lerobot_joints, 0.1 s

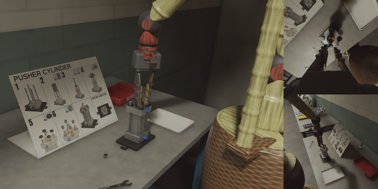R joints -36 -1 33 112 0 36 55, 377 257 196, 0 1 -100, -33 -95 -1, 22. Torso joints 262. Base. Camera -470 909 641, 74 -56 -37, -58 -81 9
{"j1.pos": -36.4, "j2.pos": -1.4, "j3.pos": 33.3, "j4.pos": 111.8, "j5.pos": 0.3, "j6.pos": 35.8, "j7.pos": 55.2, "grip.pos": 17, "t1.pos": 261.5, "forward.pos": 0.0, "left.pos": 0.0, "turn_left.pos": 0.0}

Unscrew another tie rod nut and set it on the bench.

{"j1.pos": -36.3, "j2.pos": -0.3, "j3.pos": 34.4, "j4.pos": 111.6, "j5.pos": 0.3, "j6.pos": 33.8, "j7.pos": 58.1, "grip.pos": 17, "t1.pos": 261.5, "forward.pos": 0.0, "left.pos": 0.0, "turn_left.pos": 0.0}
